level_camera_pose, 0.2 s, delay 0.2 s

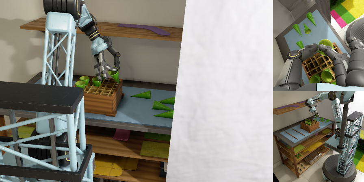R -92 516 1367, 57 80 -17, -64 30 -71, 0, tips 0 -12 175, 30 95 176, 0 7 177, -30 95 176. Base. Camera 781, 2 43 90, 100 -4 0
R477629592557580483436530429000t500500500i500500500m500500500r500500500 B500500500

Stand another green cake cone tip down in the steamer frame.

R468627596561574470469488406000t500512495m500481491
